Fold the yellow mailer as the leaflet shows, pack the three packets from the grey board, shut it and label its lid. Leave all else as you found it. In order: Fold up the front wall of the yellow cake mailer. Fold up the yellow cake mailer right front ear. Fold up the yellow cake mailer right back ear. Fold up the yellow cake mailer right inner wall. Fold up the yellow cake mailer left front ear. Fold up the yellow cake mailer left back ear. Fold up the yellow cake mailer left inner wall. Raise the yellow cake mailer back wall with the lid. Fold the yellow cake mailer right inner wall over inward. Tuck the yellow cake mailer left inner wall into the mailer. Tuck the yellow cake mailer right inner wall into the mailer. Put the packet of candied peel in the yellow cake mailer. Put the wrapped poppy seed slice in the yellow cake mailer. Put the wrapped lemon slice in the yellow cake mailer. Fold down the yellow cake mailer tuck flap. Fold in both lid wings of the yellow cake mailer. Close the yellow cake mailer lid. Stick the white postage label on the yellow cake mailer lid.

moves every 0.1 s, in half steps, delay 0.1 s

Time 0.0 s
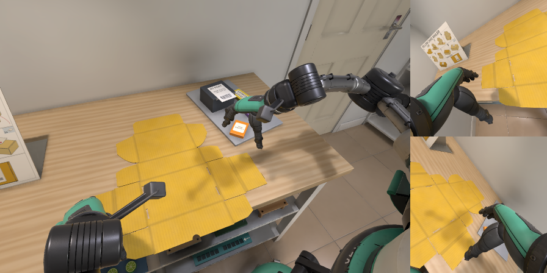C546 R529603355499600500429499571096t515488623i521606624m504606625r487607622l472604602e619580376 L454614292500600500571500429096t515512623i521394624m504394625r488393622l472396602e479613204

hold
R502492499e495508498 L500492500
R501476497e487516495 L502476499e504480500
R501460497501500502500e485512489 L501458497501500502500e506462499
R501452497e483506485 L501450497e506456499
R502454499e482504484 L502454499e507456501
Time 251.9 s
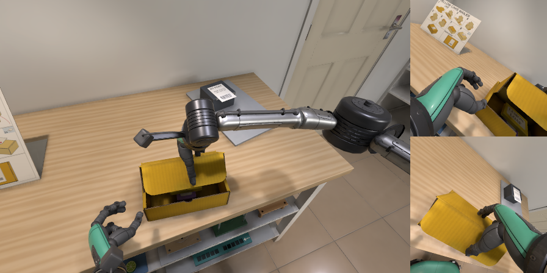C546 R493613334504599484474516595090t515495625i524600626m506599626r490540566l479539559e581574334 L456626306535547581591503459034t515477625i524429625m506429626r490460566l479461560e452587177

Re500498500 L464468496480540519500e489410511
L470462506484538520500e489408531
Rt500500499 L475458513484540520500
L476452521485544521500
L475452524484544524500
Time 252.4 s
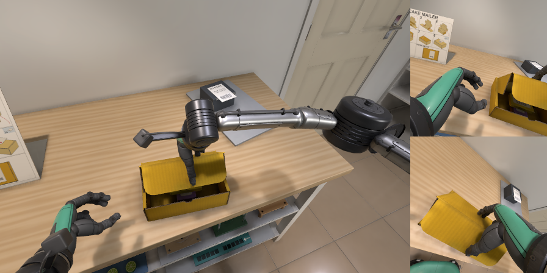C546 R492613334504599484474516595090t515495624i524600626m506599626r490540566l479539559e581574334 L448617306550566556568509428034t515477625i524429625m506429626r490460566l479461560e448555184

L476454521483542522500
L479456518484538520500
Rt501501501 L483464511487532516500
L490480507493518509500
L496494502499506503500
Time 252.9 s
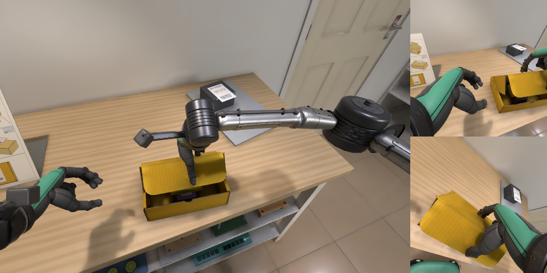C546 R493613335504599484474516595091t515493624i524600626m506599626r490540566l479539559e581574334 L442606310551581528538508408034t515477625i524429625m506429626r490460566l479461560e453531204

hold
hold
hold
R500512500505502502500
R500524500510504502500t500502501
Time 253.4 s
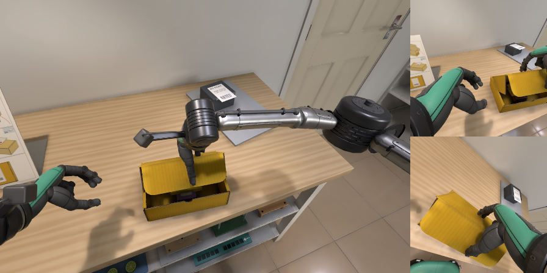C546 R493613334504599485474516595091t515494624i524600626m506599626r490540566l479539559e581574334 L442606310551581528537508407034t515477625i524429625m506429626r490460566l479461560e453531206

R498530501510504502500
R498530501510504502500
R498530501510502502500t500502501
R498528501510502502500t501506501i500498500m500497500r500500499
R499528503508502503500t502508502i500497501m500496500r500500497l500500498
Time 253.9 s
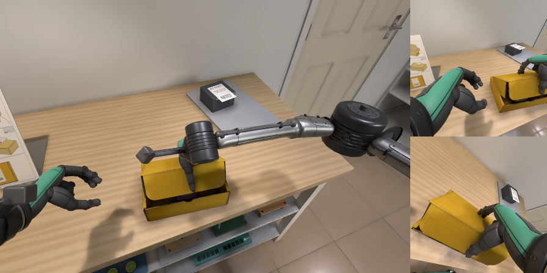C546 R492620335502600494477506597093t514492624i524600626m506600625r490540566l479539559e581577334 L442606309551581528537509407034t515477625i524429625m506429626r490460566l479461560e453531206

R499530503507500501500
R499532503507500501500r500500497l500500497e500506500
R499534503504500500500t501505501i500497501r500500497
R500534504504502500500m500496501r500501498l500501498
R501536502504502500500
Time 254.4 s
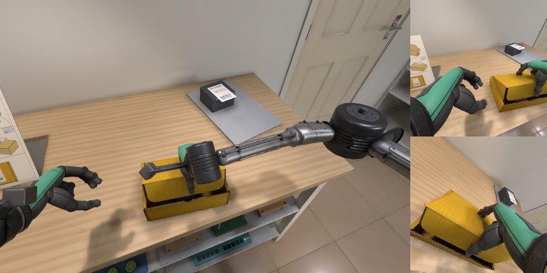C546 R492625335498600504477495597090t514494625i524600626m506600624r490540562l479539556e581578334 L442606309551581528537509407034t515477625i524429625m506429626r490460566l479461560e453531205

R502536499504500498500t501506501m500496501r500501499l500501498
R502536499501500497500r499501499
R501532502r499501498
hold
Rt500507502l500500499
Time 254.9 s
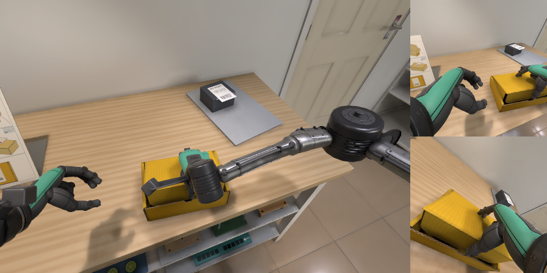C546 R492628335496599513477486596091t515495625i524600626m506601624r490542560l478540554e580580333 L442606309551581528537509407034t515477625i524429625m506429626r490460566l479461560e453531205

Rt500506502r500501498l500501499
Rt500506501
Rt500509502i500494501m500493502l501501499
Rt501513502i500492501m500491501r500500499
Rr500500499l500500499
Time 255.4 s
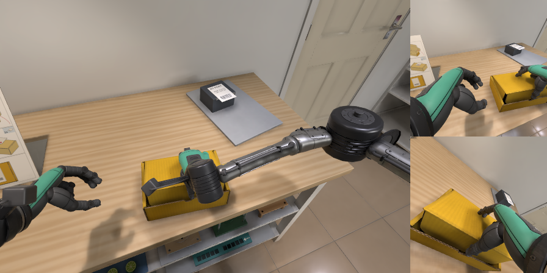C546 R492628335496599513477486596093t515494625i524602625m506602624r490543558l478541553e580580333 L442606309551581528537509407034t515477625i524429625m506429626r490460566l479461560e453531205

Rm500491502r500500498l500500499
R502518504490500498500t500509502i500493502l500500499
Rt500506501i500495502m500493502r500501499 L496502506
Rt500504501m500494502 L495502509
Rt500507501m500492501
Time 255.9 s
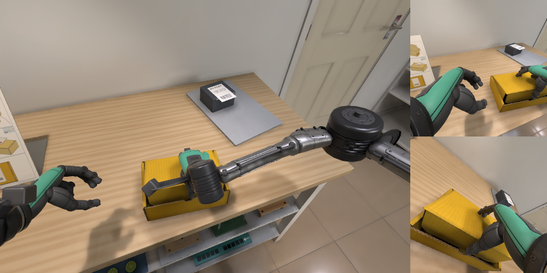C546 R492628335496599513477486596091t515496625i524602625m506603624r490543556l478542551e580580333 L442606309551581528537509407034t515477625i524429625m506429626r490460566l479461560e453531206

Rt500509502i500493502m500491502
Rt500511502 L497502503
hold
Rt500513502i500491502m500489502
R501518506487500495500t500514502i500490502m500488501
R497514508475500491500t500509501i500493501m500491501r500499502l500500501
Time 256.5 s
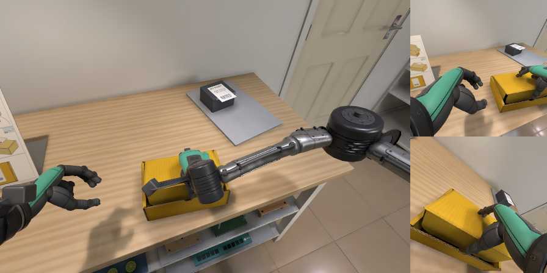C546 R492628335496599513477486596090t515497626i524602625m506603624r490543556l478542551e580580333 L442606310551581528537509407034t515477625i524429625m506429626r490460566l479461560e453531206

R495514509463502490500t500499500i500497501m500496501r500498506l501499503
R496522506457500490500t500493499i500499501m500498502l501498507
R497528503459500489500t501494499
R498522505471500493500t500497499m501498502r500500502
Rt500498500r500500502l500500502
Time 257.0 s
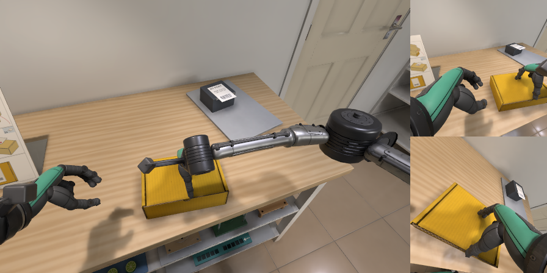C546 R491629335502599490478511597092t515492624i523601626m505599625r490541562l479540558e580581333 L442606310551581528537509407034t515477625i524429625m506429626r490460566l479461560e453531206

Rr500500502
Rm502503501r500500502
Ri500502499m502503502
Rm502503502r500499501
Ri500503498m502504502r500499501
Ri500503498
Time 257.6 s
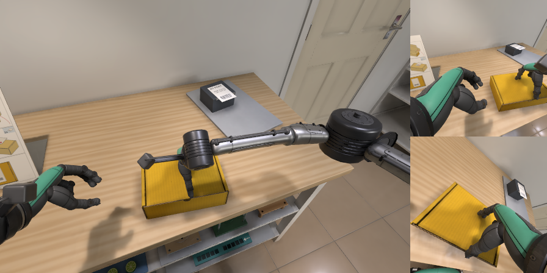C546 R491629335503599488478512597093t515491624i523599626m506600625r490541565l479540559e580581333 L442606310551581528537509407034t515477625i524429625m506429626r490460566l479461560e453531206

R499510498t500498500i500506499m502508501
R499490494486498497500e501490502
R502472484483498496500m503509500
R509472464486500497500m501503499
R515482437490500498500m499498499
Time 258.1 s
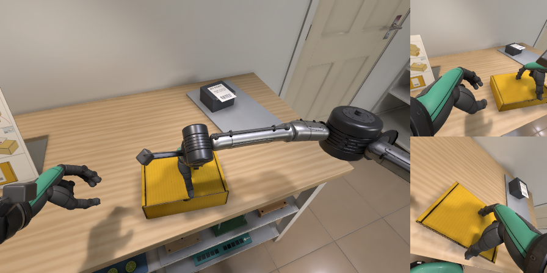C546 R492626333504598482478518596096t515489624i523604625m508608626r490540566l479540559e580579333 L441606310551581528537508407034t515477625i524429625m506429626r490460566l479461560e453531206

R519492427493500499500m498496499
R518500434496500500500
R512518456
R505530476
R502530488
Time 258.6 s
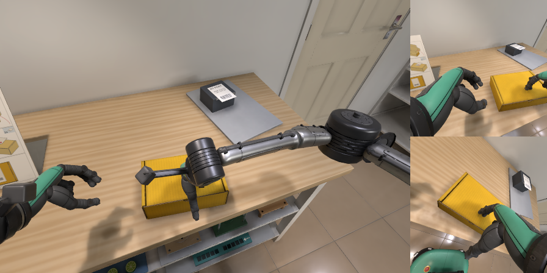C546 R495625317505597477478523595096t515489623i523604624m506605625r490540566l479540559e579582332 L441606310551581528537509407034t515477625i524429625m506429626r490460566l479461560e453531206

R501522493
R502518495
Re503500501
Rm500499502
hold
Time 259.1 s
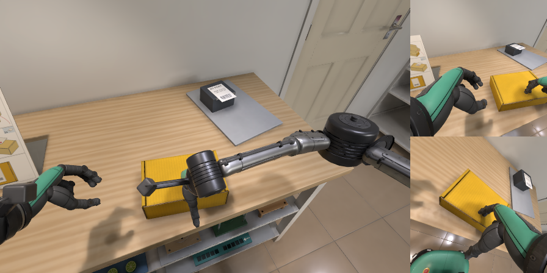C546 R496628316504598479478521595096t515489623i523604624m506606624r490540566l479540559e579583332 L442606310551581528537509407034t515477625i524429625m506429626r490460566l479461560e453531206

Rm501499503
Rm501499503
hold
hold
R503490503t500506501i500494501m500495501
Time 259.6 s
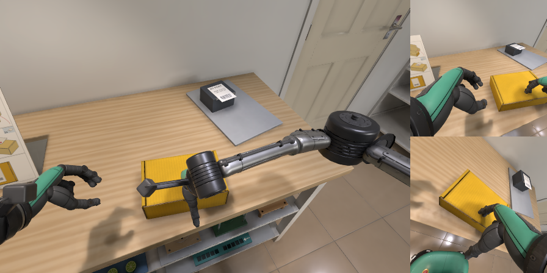C546 R496628316504598480478520595096t515489623i523604624m506605625r490540566l479540559e579582332 L442606310551581528537509407034t515477625i524429625m506429626r490460566l479461560e453531206

R506466508t500512501i500488501m500490501e508474508
R508448523t500514501i500486501m500490500e514452513
R514446533500498500500t500511500i500488500m500490499e521456515
R523460555508494503500t500510500i500489500m500489500e538474519
R531476578513492505500t500511500i500489500m500489500e555486522 L503500501501502502500
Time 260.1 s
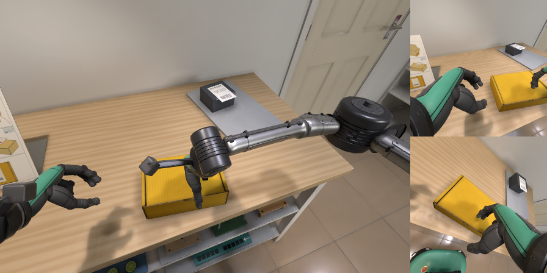C546 R498618321505598479477521595071t515505625i523588626m506592626r490540566l479540559e582575334 L441606310551581528537508407034t515477625i524429625m506429626r490460566l479461560e453531206

R535488594514492507500t500512500i500489500m500488500e566490522 L507504512501512508500
R537490597516492506500t500510500i500488500m500488500 L513506525502524514500
R536490595517492508500t500509500i500489500m500487500 L517506534502534519500
R535492594517492508500t500509500i500494500m500492500 L519508535500538522500
R536492595518492507500t500503500i500497500m500494500 L522510536503540523500
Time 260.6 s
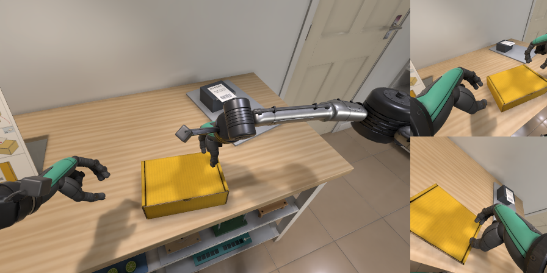C546 R507615347499600494469506595038t515519625i523571626m506574626r490540566l479540559e599572339 L444608315546587519516513402034t515477625i524429625m506429626r490460566l479461560e452533212

R536490595518490507500t500504500 L523510538503540523500
R538490595518490507500t500503499i500497499m500496499 L523508538503540523500e499518548
R538490595517492508500t500502500i500499500m500499500 L522508536503540523500e497522545
R536490595517492508500 L522510536503540523500e499524544
R535490594517492508500 L522510536503540523500e504522546
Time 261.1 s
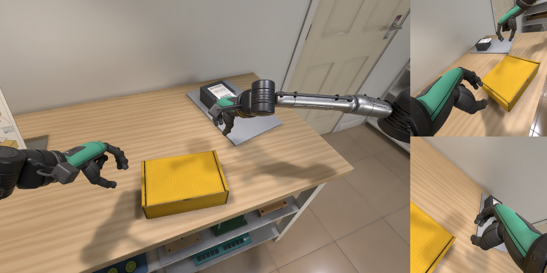C546 R517612374493599509461488591028t515525624i523568625m506569625r490540566l479540559e615572340 L450610325531595506476514404034t515477625i524429625m506429626r490460566l479461560e452537226

R537494593518492507500 L522510536503538523500e505524543
R538492595518492507500 L522508536503538523500e509522546
R538490595517492508500 L524508536503540523500e510524550
R536490595517492508500 L524508536503540523500e506536545
R536490595518492507500 L520508533502536521500e500550535
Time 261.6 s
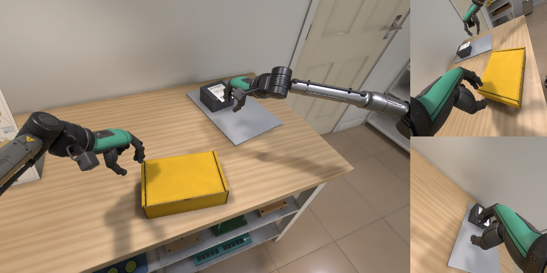C546 R527609400485596524455472585029t515525625i523569626m506569626r490540566l479540559e625573339 L455613335511599500440506421034t515477625i524429625m506429626r490460566l479461560e454543239

R537492593518492507500e512504497 L515508524503528518500e494552522
R533492582516492506500l500499501e509510496 L507504512502516510500e496532510
R526492565513494505500e500508500 Le499512503
R513496536
R503496512503500503500
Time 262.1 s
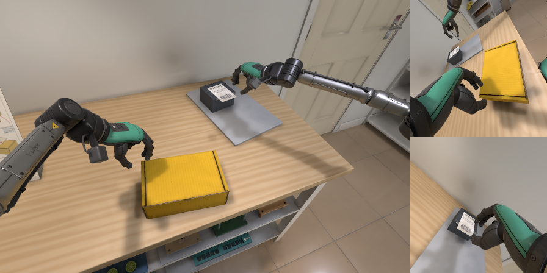C546 R535607422478591535451458577029t515524625i523569626m506569626r490540566l478539560e628575338 L458615339500600500426500432034t515477625i524429625m506429626r490460566l479461560e453553245

hold
hold
hold
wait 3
L501496497
hold
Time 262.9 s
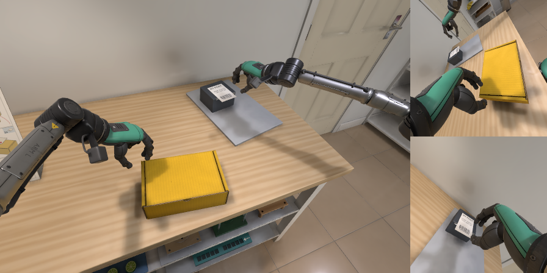C546 R535607423477590536452457577029t515524625i523569626m506569626r490540566l478539560e628575338 L458615339500600500426500432034t515477625i524429625m506429626r490460566l479461560e453552245

L502498499
hold
hold
R502518499512500508500
R502538499527500517500
R502550499533500521500
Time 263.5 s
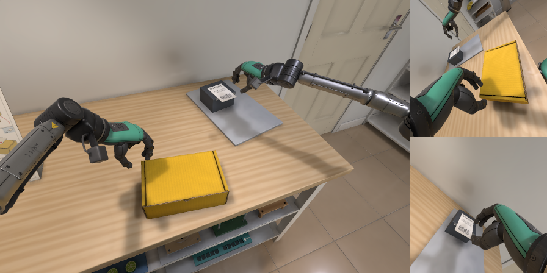C546 R535608423475589539453454575029t515524625i523569626m506569626r490540566l478539560e629576338 L458614339500600500426500432034t515477625i524429625m506429626r490460566l479461560e453552244

R499548498535500522500
R499546498534498523500
R497542499531498522500
R498538501529500518500
R498536505527502517500
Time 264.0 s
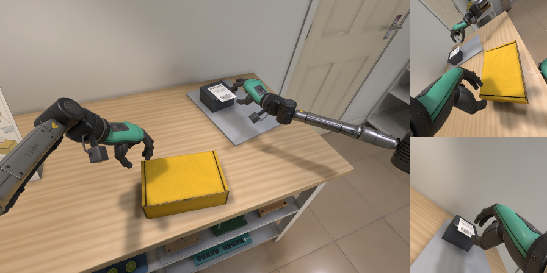C546 R534619424460567563464426556029t515524625i523569626m506569626r490540566l478539560e632597331 L458614339500600500426500432034t515477625i524429625m506429626r490460566l479461560e453552244

R498536510524502516500
R497538512521502515500e453558470
R493534514518500512500e457526490
R487520516515500509500e461500506
R485512517509500507500e465490515
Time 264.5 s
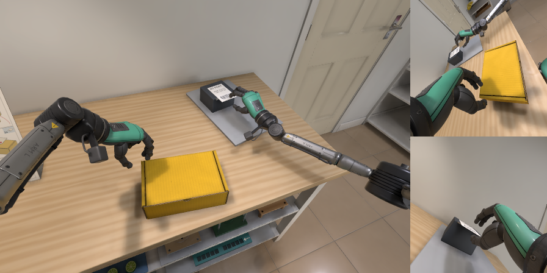C546 R533628427453547575475412540029t515524625i523569626m506569626r490540566l478539560e621614323 L458614339500600500426500432034t515477625i524429625m506429626r490460566l479461560e453552244

R485502521e468486516
R485500521e469488513
R486498523e468486511
R490500517e473488509
R495498509
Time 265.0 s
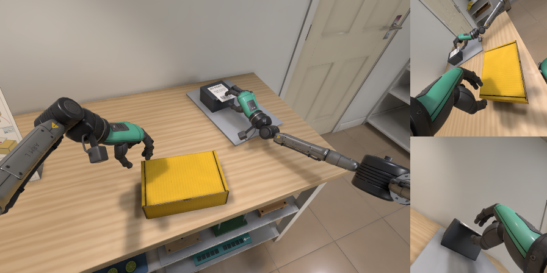C546 R529630433451542577478409536029t515524625i523569626m506569626r490540566l478539560e612611327 L458614339500600500426500432034t515477625i524429625m506429626r490460566l479461560e453552244

hold
hold
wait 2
Rt500506500i500494500m500494500
hold
Rt500506500i500494500m500494500
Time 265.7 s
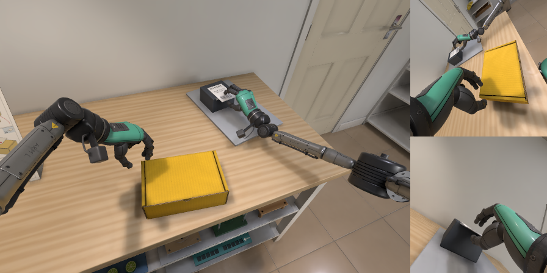C546 R528629434452542577478409536028t515525625i523568626m506568626r490540566l478539560e611610328 L458614339500600500426500432034t515477625i524429625m506429626r490460566l479461560e453552244

Rt500506500i500494500m500494500
Rt500506500i500494500m500494500
Rt500506500i500494500m500494500
Rt500506499i500494499m500494499
Rt500506499i500494499m500494499
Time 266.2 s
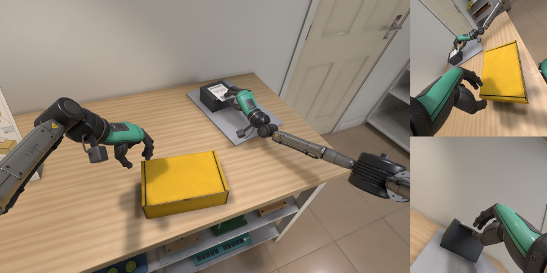C546 R528630434452542577478409536008t515535625i523558626m506558626r490540566l478539560e611610328 L458614339500600500426500432034t515477625i524429625m506429626r490460566l479461560e453552244

Rt500505500i500494500m500494500
Rt500504500m500496500
Rt500502499i500500499m500499499
Rt501507497i499499498m500498498r500500499l501501498
Rt501509496i499498497r500500497
